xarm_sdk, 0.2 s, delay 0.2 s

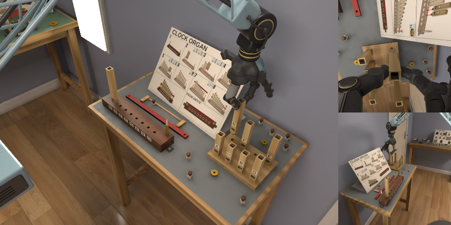R 788 -322 207, 6 -2 -100, 97 -23 6, 15, tips 0 -20 174, 30 105 172, 0 18 177, -30 104 172. Camera 124 -609 796, 54 49 -68, 67 -74 0
arm.set_servo_cartesian([788.3, -322.0, 206.6, 176.4, 0.1, 76.7])
arm.set_gripper_position(81)
arm.move_thumb(0.0, -20.2, 174.3)
arm.move_index(30.3, 104.8, 171.8)
arm.move_middle(0.0, 17.7, 176.8)
arm.move_ring(-30.3, 104.3, 172.0)

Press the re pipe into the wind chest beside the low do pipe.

arm.set_servo_cartesian([778.3, -298.5, 297.6, 176.6, -0.1, 77.6])
arm.set_gripper_position(2)
arm.move_thumb(0.0, 12.2, 157.6)
arm.move_index(30.3, 99.0, 174.7)
arm.move_middle(0.0, -30.3, 145.8)
arm.move_ring(-30.3, 95.4, 175.8)
